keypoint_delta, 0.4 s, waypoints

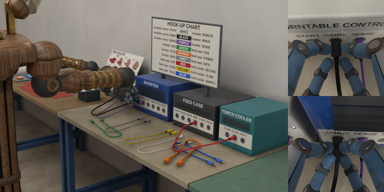R -61 746 2621, 54 72 43, 5 49 -87, 20, tips 0 -20 179, 20 1 180, 1 20 179, -12 -2 175. L -159 745 2746, 57 72 40, 82 -49 -29, 28, tips 0 28 178, 25 0 179, 2 -20 179, -20 4 180. Base. Camera 821, 0 26 96, 100 -1 0

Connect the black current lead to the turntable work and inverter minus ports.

R500500499500508487498493513t500500500i497501499m494492496r511507494 L500500500515491493483510505t500513500i512500499m499494499r495497499 B500500500
